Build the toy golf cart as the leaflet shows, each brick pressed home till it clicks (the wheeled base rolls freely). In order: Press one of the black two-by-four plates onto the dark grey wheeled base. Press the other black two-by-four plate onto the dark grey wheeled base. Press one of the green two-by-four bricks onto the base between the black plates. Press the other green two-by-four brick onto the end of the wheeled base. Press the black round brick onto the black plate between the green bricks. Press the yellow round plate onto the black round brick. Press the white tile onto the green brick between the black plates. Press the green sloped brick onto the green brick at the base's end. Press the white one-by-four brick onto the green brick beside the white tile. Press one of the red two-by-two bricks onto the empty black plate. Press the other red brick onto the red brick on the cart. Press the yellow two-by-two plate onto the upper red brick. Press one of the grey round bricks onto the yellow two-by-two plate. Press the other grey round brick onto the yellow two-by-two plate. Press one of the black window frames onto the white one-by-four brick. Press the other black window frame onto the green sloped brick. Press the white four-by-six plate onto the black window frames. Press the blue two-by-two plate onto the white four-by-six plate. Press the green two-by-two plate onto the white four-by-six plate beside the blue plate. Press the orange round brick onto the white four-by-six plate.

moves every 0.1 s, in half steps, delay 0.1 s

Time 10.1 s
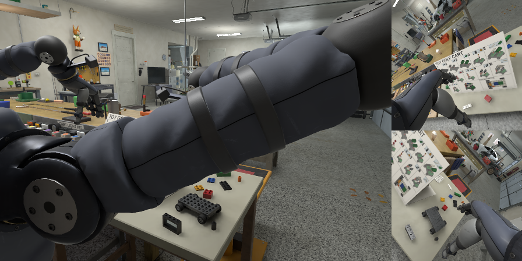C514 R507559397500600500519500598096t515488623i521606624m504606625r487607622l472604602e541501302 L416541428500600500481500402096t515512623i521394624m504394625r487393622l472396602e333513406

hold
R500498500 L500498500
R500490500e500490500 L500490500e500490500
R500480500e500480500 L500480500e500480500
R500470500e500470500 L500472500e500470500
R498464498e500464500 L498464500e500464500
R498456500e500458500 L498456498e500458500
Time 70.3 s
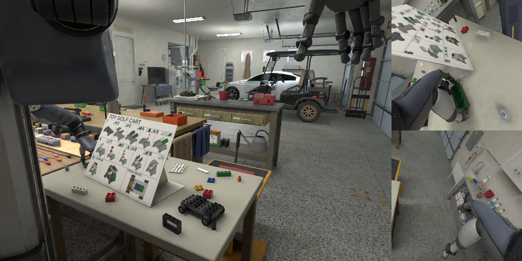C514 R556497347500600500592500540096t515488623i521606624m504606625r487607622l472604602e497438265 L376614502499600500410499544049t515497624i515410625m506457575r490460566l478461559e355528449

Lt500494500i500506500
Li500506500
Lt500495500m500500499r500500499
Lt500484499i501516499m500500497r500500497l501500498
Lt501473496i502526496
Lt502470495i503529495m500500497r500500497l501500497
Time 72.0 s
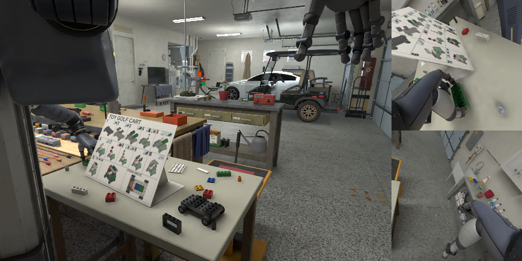C514 R556497347500600500592500540096t515488623i521606624m504606625r487607622l472604602e497438265 L374610503499600500410499544038t515489624i515417625m506456563r490459557l478459551e353526449

L496482513
L513486520497502504500e500490524
L525482531495502507500r500498499e504488537
L544470548492504511500
L570456565489504514500
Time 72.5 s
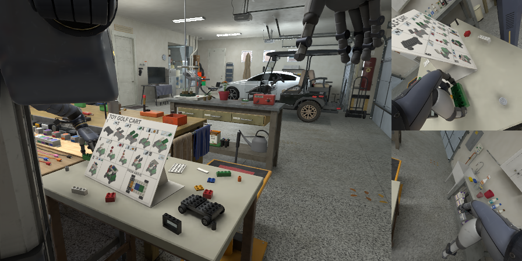C514 R555497347500600500592500540096t515488623i521606624m504606625r487607622l472604602e497438265 L373604507498600498411499546038t515489624i515417625m506455563r490458556l478458551e352523454

L587444570489502518500
L594440565491498519500
L598440556495494517500
L602438546497494516500
L605438537499492516500
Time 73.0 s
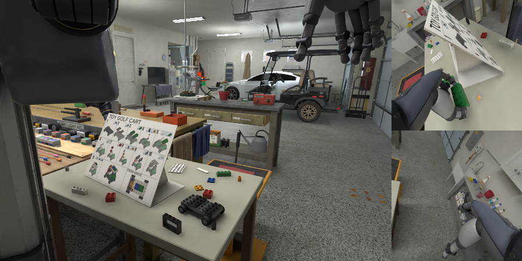C514 R556497347500600500592500540096t515488623i521606624m504606625r487607622l472604602e497438265 L396589525481598489412488546038t515489624i515417625m506455563r490457556l478458551e360519475

L609438529501488516500
L610438519502486514500e539476556
L612440511504486513500
L613442502506484513500
L613444491508482512500
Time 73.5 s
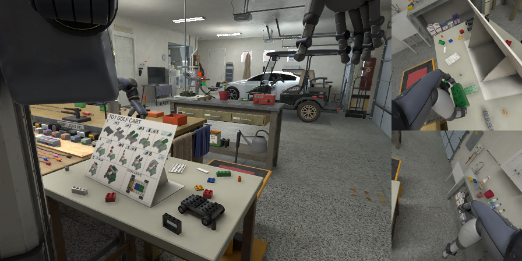C514 R556497347500600500592500540096t515488623i521606624m504606625r487607622l472604602e497438265 L426572533468594487411474537038t515489624i515417625m506455563r490457556l478458551e371513491

L613446481510482512500
L613448471510482512500
L612454463512480510500
L608462452512480510500
L602468441512480510500
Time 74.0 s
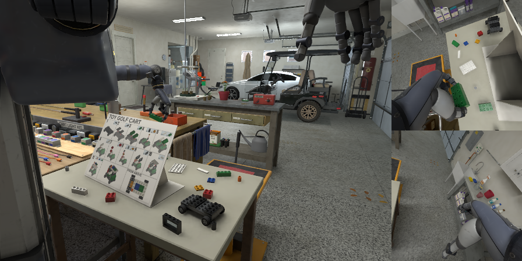C514 R555497347500600500592500540096t515488623i521606624m504606625r487607622l472604602e497438265 L453559528459590490410461521038t515489624i515417625m506455563r490457556l478458551e385506503

L600472430515480509500
L590480428515482507500
L568488439511484504500
L540494458506490503500
L516498480
